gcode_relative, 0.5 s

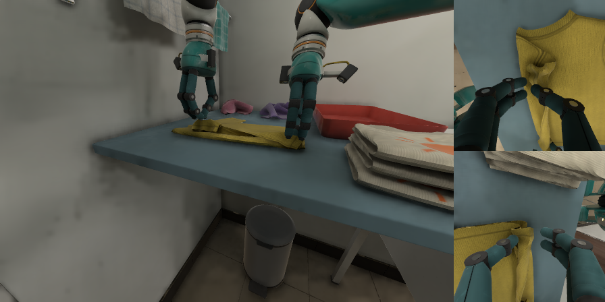R 517 -17 36, -38 4 -93, -92 6 38, 36, tips 0 -27 145, 12 26 147, -12 26 146. L 540 203 60, -8 2 -100, 93 -35 -8, 5, tips 0 11 143, 12 -12 145, -12 -11 145. Base. Head 17 23. Camera 191 27 121, 88 27 -39, 29 -96 0

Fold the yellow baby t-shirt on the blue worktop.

T1 G91 G1 X0.0 Y0.0 Z0.0 A0.0 B0.0 C0.0 S35.1
T2 G91 G1 X-6.0 Y-0.7 Z-10.4 A-1.6 B-8.3 C-1.0 S11.6
T2 M100 (thumb) 0.0 16.8 9.8
T2 M100 (index) 0.0 -11.6 6.6
T2 M100 (middle) 0.0 -12.5 6.6
